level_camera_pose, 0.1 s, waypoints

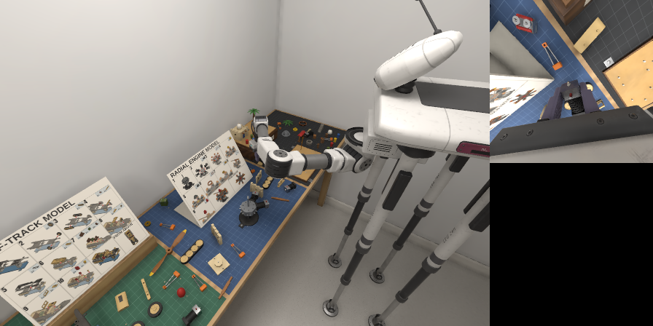R 56 848 1037, 0 100 1, 88 -1 47, 33. Base. Camera 965, -2 65 76, 100 3 0
R514712509500600501588499547033 B500500500

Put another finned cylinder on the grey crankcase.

R500712484501600500590499543027 B500500501
